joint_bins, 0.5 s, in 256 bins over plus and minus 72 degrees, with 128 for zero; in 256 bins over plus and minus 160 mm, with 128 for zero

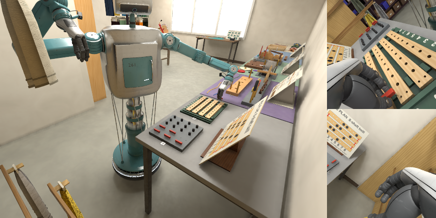R joints 70 75 -15 127 -84 103 -150, 356 -330 433, 0 0 -100, 95 30 0, 33, tips 15 23 124, 24 71 125, 6 70 125. L joints 13 67 -7 48 108 -86 -108, 325 594 50, 0 -1 -100, -41 91 -1, 5, tips 15 -37 124, 24 -57 125, 6 -58 125. Torso joints 358. Base. Camera 1105 -369 595, -75 43 -50, 48 88 4

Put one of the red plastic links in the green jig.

128 128 128 128 128 128 128 87 128 128 128 128 128 128 128 128 128 131 125 126 123 126 129 125 0 128 128 128 128 128 128 128 128 128 128 128 128 128
